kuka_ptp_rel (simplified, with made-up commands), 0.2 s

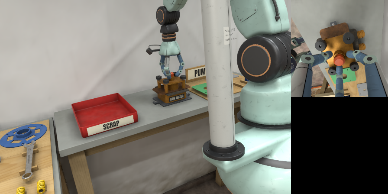R joints -6 15 113 -1 44 52, 420 42 116, 0 0 -100, 70 -71 0, 40, tips 0 -28 147, 24 14 147, -24 14 147. Torso joints 280. Base. Camera -411 515 408, 86 -35 -38, -41 -91 -9

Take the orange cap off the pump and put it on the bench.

GRIP(29.5)
SET_thumb({thumb_x 0.0, thumb_y 5.3, thumb_z -0.3})
SET_index({index_x -5.3, index_y -3.2, index_z -0.1})
SET_middle({middle_x 5.3, middle_y -3.3, middle_z -0.1})
